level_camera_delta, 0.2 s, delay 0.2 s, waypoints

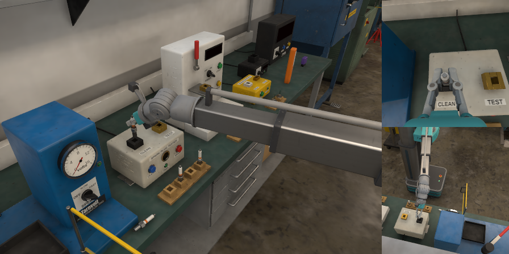R -192 508 782, -61 62 49, 63 0 78, 10. Camera 732, 0 56 83, 100 0 0

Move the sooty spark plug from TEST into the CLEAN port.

R498500498500500500490
